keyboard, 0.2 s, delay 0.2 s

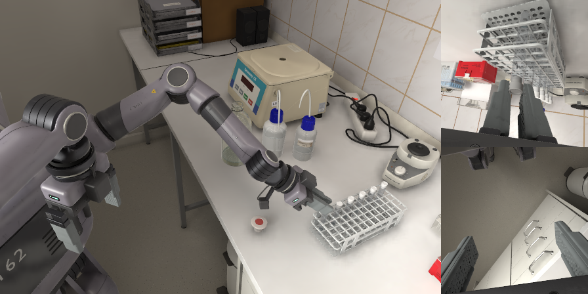R -216 464 366, 0 100 0, 37 0 93, 94. L 266 656 566, 80 59 -8, 10 0 100, 15. Camera 778, 0 64 77, 100 0 0

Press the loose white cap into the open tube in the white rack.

L> d3 f2 s1 j7 x15
